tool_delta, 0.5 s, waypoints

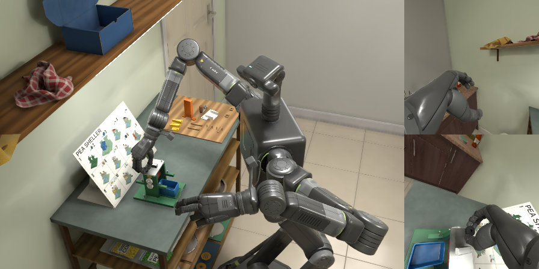R -278 1216 1415, 1 100 1, -73 1 -68, 18, tips 14 31 124, 23 63 125, 6 65 125, -10 43 56, -22 42 51. L -61 875 847, -67 65 35, 73 50 47, 61, tips 15 -8 124, 24 -85 125, 6 -85 125, -10 -40 66, -21 -39 59. Base. Camera 1382, -2 59 80, 100 3 0

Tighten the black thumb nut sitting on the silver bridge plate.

R499501499499500582487t501503500i500500500m500498500r500500501l500500500 L501501500500500500501t500500500i500500500m500500500r500500500l500500500 B500500500
